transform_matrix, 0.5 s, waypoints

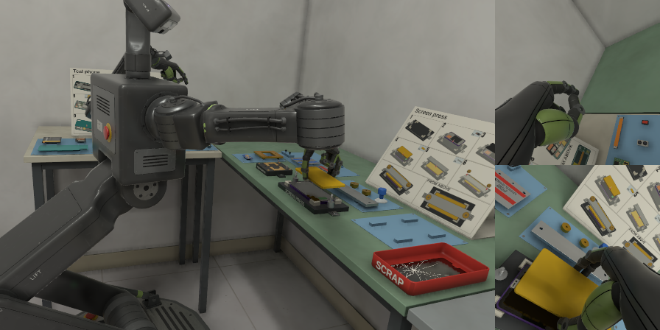R 466 -247 73, 2 -1 -100, 97 -22 2, 69, tips 15 6 124, 24 89 125, 7 90 125, -10 42 56, -22 42 51. L 327 469 230, 31 15 -94, -85 -39 -34, 0, tips 33 -78 94, 29 -110 121, 5 -40 64, -10 -37 59, -22 -38 55. Base. Camera -331 -1019 403, 55 78 -28, 83 -55 8
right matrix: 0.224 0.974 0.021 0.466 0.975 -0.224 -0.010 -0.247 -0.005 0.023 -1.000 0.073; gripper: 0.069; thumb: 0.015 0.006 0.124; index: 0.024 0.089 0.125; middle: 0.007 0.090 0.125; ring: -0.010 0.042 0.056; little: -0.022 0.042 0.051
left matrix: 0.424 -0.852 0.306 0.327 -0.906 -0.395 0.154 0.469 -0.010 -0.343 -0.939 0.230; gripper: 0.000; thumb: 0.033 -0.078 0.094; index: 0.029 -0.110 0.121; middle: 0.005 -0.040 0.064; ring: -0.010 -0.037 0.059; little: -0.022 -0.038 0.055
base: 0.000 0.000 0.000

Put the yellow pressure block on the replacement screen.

right matrix: 0.219 0.976 0.013 0.464 0.976 -0.219 -0.005 -0.242 -0.002 0.013 -1.000 0.059; gripper: 0.054; thumb: 0.016 0.024 0.123; index: 0.023 0.080 0.125; middle: 0.006 0.079 0.124; ring: -0.009 0.041 0.058; little: -0.021 0.040 0.052
left matrix: 0.423 -0.855 0.299 0.327 -0.906 -0.394 0.154 0.468 -0.014 -0.336 -0.942 0.230; thumb: 0.033 -0.078 0.095; ring: -0.010 -0.037 0.058
